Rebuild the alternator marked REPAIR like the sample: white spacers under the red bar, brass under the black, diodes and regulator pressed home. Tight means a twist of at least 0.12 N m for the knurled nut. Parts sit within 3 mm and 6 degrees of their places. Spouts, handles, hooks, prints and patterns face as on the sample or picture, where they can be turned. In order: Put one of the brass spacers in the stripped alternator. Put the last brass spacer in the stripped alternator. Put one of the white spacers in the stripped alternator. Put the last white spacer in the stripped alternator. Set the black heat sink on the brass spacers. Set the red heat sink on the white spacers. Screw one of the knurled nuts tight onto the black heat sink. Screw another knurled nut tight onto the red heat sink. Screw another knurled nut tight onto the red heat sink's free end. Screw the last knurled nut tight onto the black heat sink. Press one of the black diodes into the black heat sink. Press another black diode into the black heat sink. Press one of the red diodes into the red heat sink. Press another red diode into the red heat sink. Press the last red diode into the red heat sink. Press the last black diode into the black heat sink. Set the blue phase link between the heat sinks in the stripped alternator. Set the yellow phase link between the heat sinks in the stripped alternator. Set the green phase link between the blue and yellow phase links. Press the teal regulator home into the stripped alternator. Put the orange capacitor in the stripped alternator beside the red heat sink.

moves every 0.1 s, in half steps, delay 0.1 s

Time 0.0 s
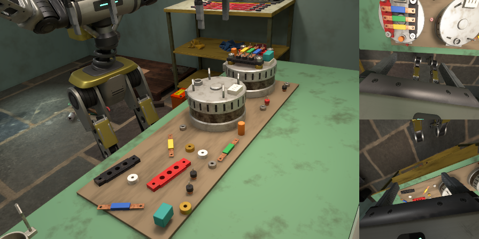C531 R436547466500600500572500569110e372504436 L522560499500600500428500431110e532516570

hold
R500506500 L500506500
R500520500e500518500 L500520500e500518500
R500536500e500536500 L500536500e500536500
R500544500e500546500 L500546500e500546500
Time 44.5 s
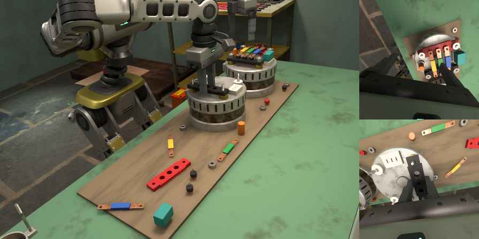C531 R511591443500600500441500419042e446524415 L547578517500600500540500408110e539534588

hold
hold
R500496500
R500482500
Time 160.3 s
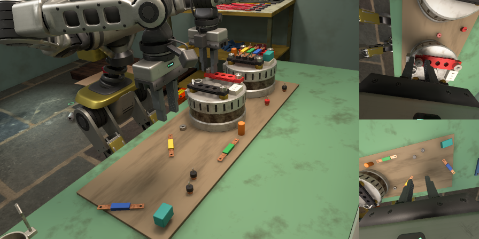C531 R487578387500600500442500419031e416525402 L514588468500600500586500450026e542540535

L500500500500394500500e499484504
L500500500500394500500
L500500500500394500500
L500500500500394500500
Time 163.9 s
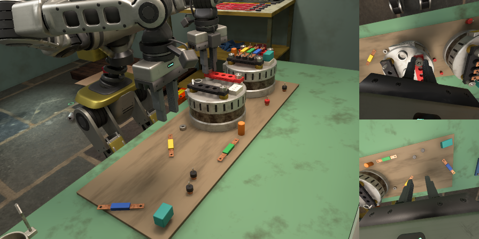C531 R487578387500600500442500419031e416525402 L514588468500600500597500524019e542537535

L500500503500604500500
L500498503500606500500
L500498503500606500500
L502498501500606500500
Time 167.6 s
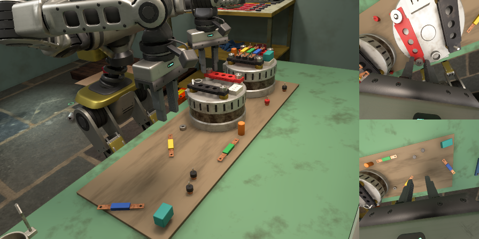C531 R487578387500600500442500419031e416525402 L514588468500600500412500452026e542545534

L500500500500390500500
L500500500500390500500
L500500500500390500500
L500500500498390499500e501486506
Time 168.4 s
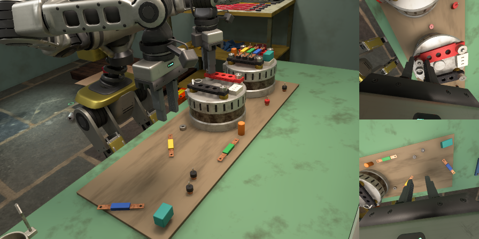C531 R487578387500600500442500419031e416525402 L514588468500600500554500416026e542541535

L500500500500390500500
L500500500500390500500
L500500500500390500500e497482503
L500500500500390500500
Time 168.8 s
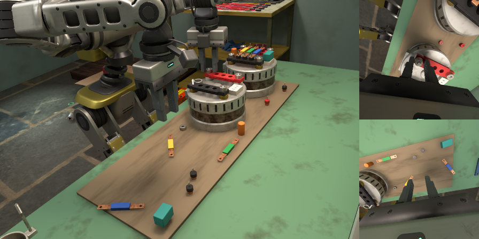C531 R487578387500600500442500419031e416525402 L514588468500600500600500493026e542539535

L500498500500390500500
L500500500500392500500
L500500500500392500500
L500500500500390500500
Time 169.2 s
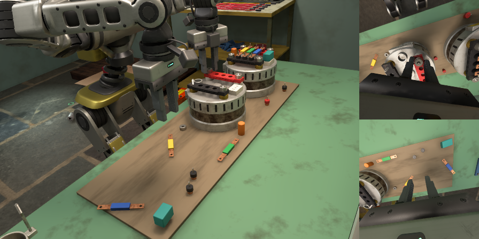C531 R487578387500600500442500419031e416525402 L514588468500600500574500568026e541536535

L500500500500390500500
L500500500500390500500
L500500500500390500500
L500500500500390500500e494478501
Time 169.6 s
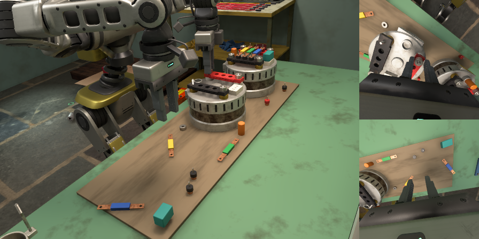C531 R487578387500600500442500419031e416525402 L514588468500600500511500599026e541534535

L500500500500390500500
L500498500500390500500
L500500500500408500500
L500500500500440500500
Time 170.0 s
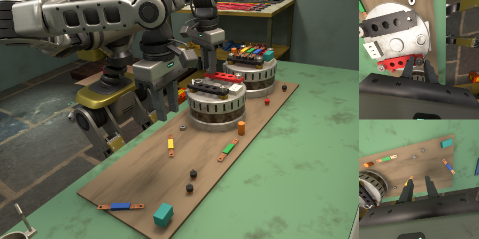C531 R487578387500600500442500419031e416525402 L514588468500600500438500579026e540530536

L500500500500460500500
L500500500500468500500
L500500500500470500500
L500500500500470500500e492476501
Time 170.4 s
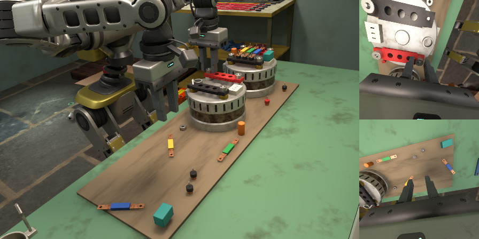C531 R487578387500600500442500419031e416525402 L514588468500600500418500557026e539529536

L494500501500472500500e467424499
L497500500500476500500e454406499
L503498500
hold
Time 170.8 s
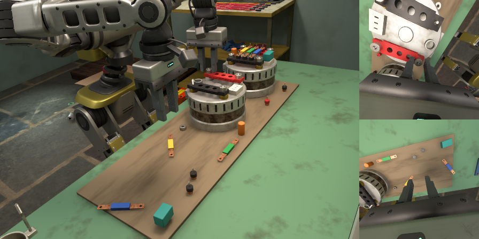C531 R486578387500600500442500419031e416525402 L514588468500600500411500545026e533515536

hold
L500500500500500500488
hold
hold
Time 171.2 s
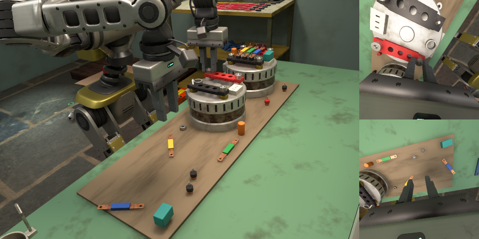C531 R487578387500600500442500419031e416525402 L514588468500600500411500545019e533515536

hold
L500500500500500500493
hold
L500500500500500500504
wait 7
L500502500
hold
hold
L500502500500544500500
L500502500500588500500
L500502500500604500500
L500502500500606500500e509518502
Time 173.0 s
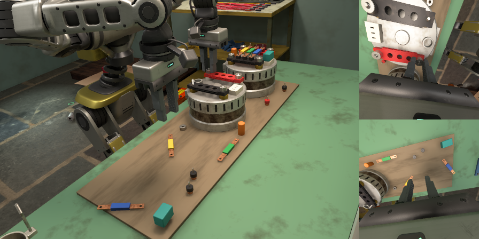C531 R487578387500600500442500419031e416525402 L514588468500600500436500577019e535519536

L500502500500606500500
L500502500500606500500
L500502500500606500500
L500502500500604500500
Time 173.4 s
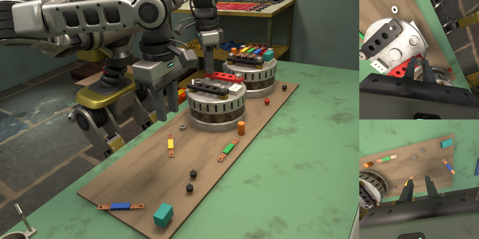C531 R487578387500600500442500419031e416525402 L514588468500600500510500600019e537523536

L499502502500604500500
L499502502500604500500
L499502502500606500500
L500500503500606500500e506514499
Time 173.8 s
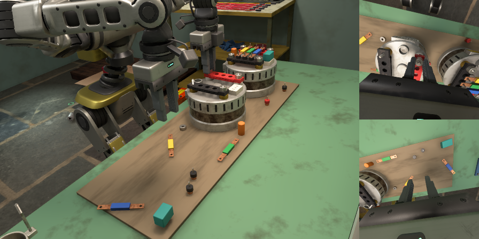C531 R487578387500600500442500419031e416525402 L514588468500600500577500564019e539528536

L500500503500604500500
L500500503500604500500
L500500503500606500500
L502500501500606500500
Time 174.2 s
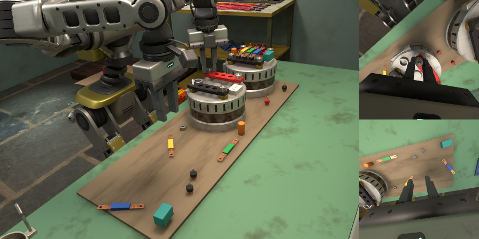C531 R487578387500600500442500419031e416525402 L514588468500600500598500481019e540531536

L502500501500604500500
L502500501500604500500e503508503
L502500501501604498500
L502500501501606498500
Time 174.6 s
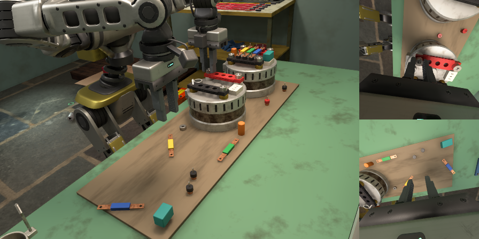C531 R487578387500600500442500419031e416525402 L514588468500600500564500423019e541534535

L502500501500606500500
L502500501500604500500
L502500501500604500500
L502500501500606500500
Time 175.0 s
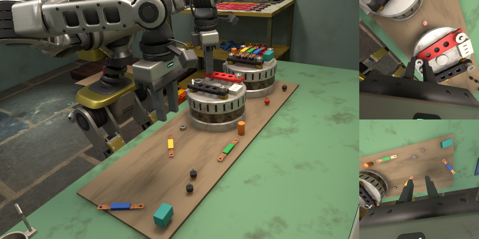C531 R487578387500600500442500419031e416525402 L514588468500600500481500402019e542537535

L502500501500606500500e500504497
L502500501500604500500
L502500501500604500500
L502500501500606500500
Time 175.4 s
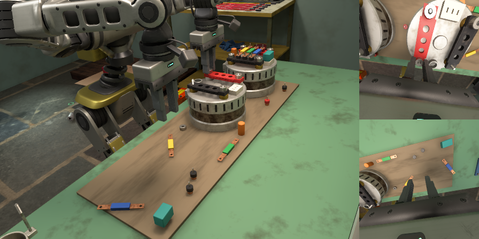C531 R487578387500600500442500419031e416525402 L514588468499600500418499443020e542539535

L502500501501606498500
L502500501501600498500
L502500501500564500500
L502500501500526500500
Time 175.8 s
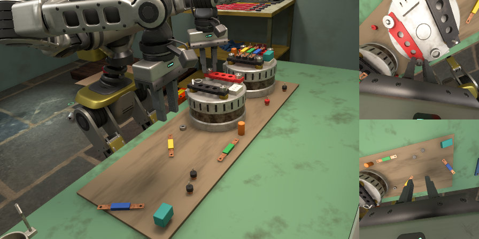C531 R487578387500600500442500419031e416525402 L514588468500600500400500502020e542542534

hold
hold
R501490506 L500500500500502500510
R501484511500498500500 L502498501500502500506
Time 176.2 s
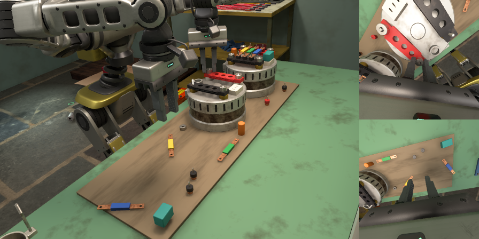C531 R487578387500600500442500419031e416525402 L514588468499600500400499507019e542542535

R503498528498490499500 L502486507500498500500
R503522544500482497500 L504472514500492500500
R505542561498474496500 L511472537500466500500
R504556573498468496500 L520478561500440500500e513480563
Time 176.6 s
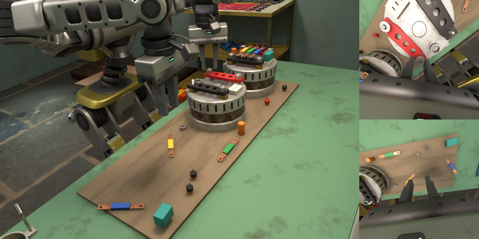C531 R487581397502600499453500412031e414526401 L516584472500600500400500496025e543540539

R507560580498464496500 L526484573500426500500
R507560580499464494500 L526488576500420500503
R508560579499464494500 L527490577500418500500
R508560579498464493500 L526488578500418500500
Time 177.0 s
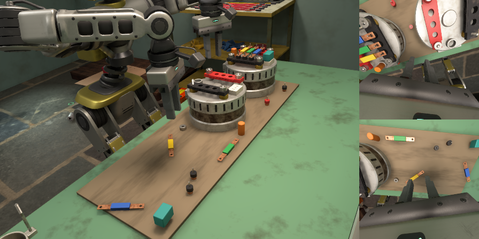C531 R488592412505600499475500403031e415529400 L520581487500600499415500448025e545537556

R507560580499464494500e521508499 L526488578502420501500
R507560580499464494500 L527488577502420501504
R506560578499464494500 L527488577502420501500
R504558571502468494500 L527488577500420500500e480498584
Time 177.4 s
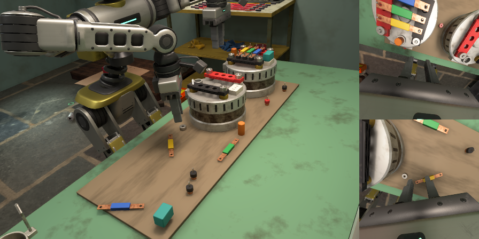C531 R490605429510600500502500400031e422532401 L526578504500600499460499409029e544537575

R503546549503480497500 L526490576500420500500
R501532527501492498500 L524492572502424501500
R502516510 L518500554503448500500
L512508533501474498500
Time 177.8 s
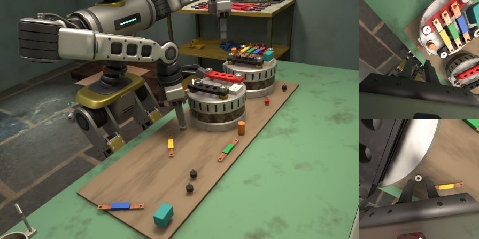C531 R490614439511599502515500401031e427535401 L532577519499600499515499401029e539539590

L506508515500490500500
R500500500 L501504506
hold
hold
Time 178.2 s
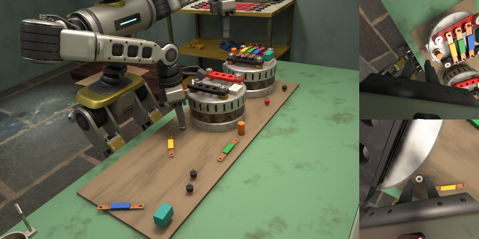C531 R490615439512599502515501401031e427535401 L532578523500600499522499403029e538540593

R500512500498498499500
R500522500
R498526499
R498522499
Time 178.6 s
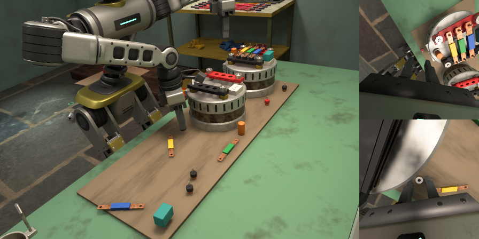C531 R490618439512599502516500401031e427537401 L532578522500600500522500402029e538540593

R500514500
hold
hold
R500500500500500500483
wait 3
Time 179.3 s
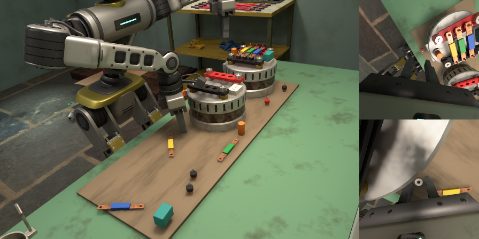C531 R490620439512599502515500401031e428538401 L532578522500600500522500402029e538540593

hold
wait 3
R500498500500500500493
hold
R500500500500500500504
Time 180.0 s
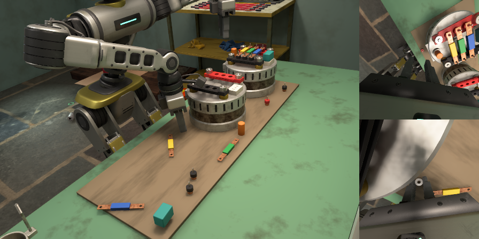C531 R490620439512599502515500401019e428538401 L532578522500600500522500402029e538540593

hold
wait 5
R500482500
R502464501500496500500
R502456501500474500500 L500500500
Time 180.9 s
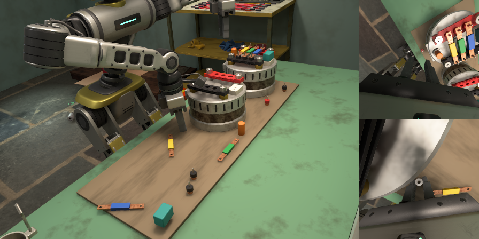C531 R490618439512599502516500401019e427537401 L532578522500600500522500402029e538540593

R500460503500450500500
R500462503500434500500e492488501
R500464503500424500500e493486502
R500464503500420500500
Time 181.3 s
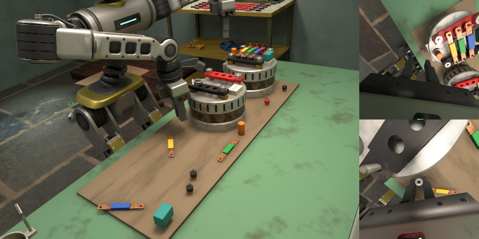C531 R491608439510599507559500419019e425534401 L532578522500600500522500402029e538540593

R499464504499418502500
R499464504500418500500
R499466504500418500500
R500466503500418500500
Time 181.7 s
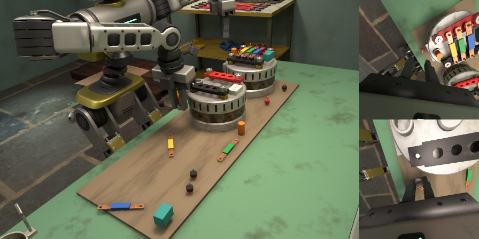C531 R490600440504599511594500467019e425534401 L532578522500600499522500402029e538540593

R500464503499418502500
R500464503500418500500e515490507
R502464504500420500500e516488508
R503464505500420500500e521490509
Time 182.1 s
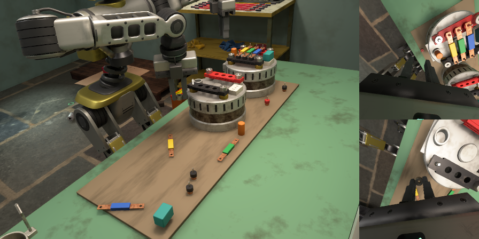C531 R490593441498599512598500520019e428532402 L532578522500600499522500402029e538540593

R506466505500418500500e527494512
R509468508500418500500e527494512
R510470510500418500500e530494514
R513472513500418500500e531494515
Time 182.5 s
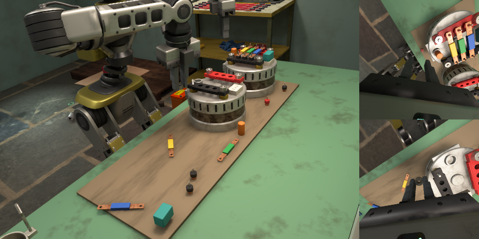C531 R492586442491599509569500572019e433531405 L532578522500600500522500402029e538540593

R516474515500420500500e533496517
R520482516500420500500e536496519
R523490519500420500500e538498520
R526494522498418499500e541502523
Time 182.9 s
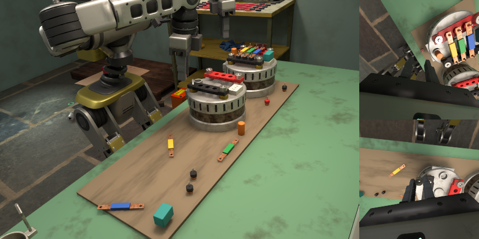C531 R496581446488599502515500599019e441530409 L532578522500600500522500402029e538540593

R525500523498422499500e535504521
R520510516500444500500
R512518510500466500500
R505514504500484500500
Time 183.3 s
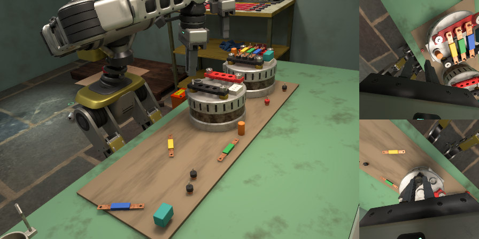C531 R501582450488599496467500594019e447532412 L532578522500600500522500402029e538540593

hold
hold
R502508501501502498500
R502516501
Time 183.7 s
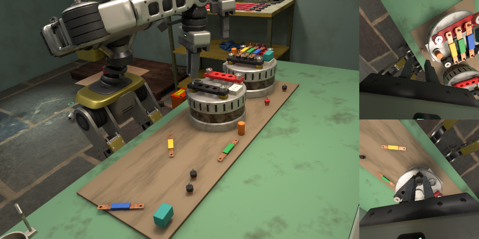C531 R501584450489599496463500593019e447532412 L532578522500600499522500402029e538540593

R502518501
R500516500
R500514500
R500512500
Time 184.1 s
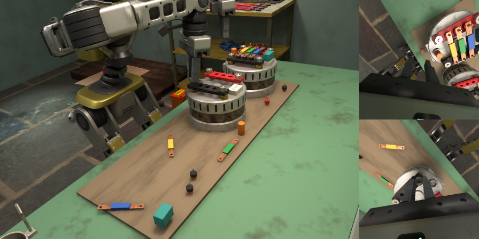C531 R501587450489599496464500593019e448534412 L532578522500600499522500402029e538540593

R500508500
hold
hold
R500506500500500500510
R500506500500500500507
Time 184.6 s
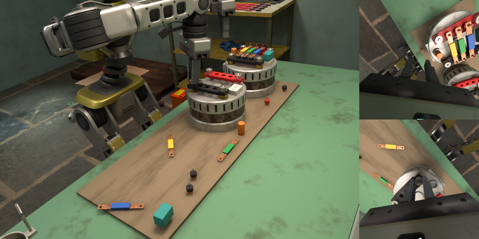C531 R501588450489599496464500593019e448534412 L532578522500600499522500402029e538540593

hold
hold
R500500500504500493500
R500498500508500481500
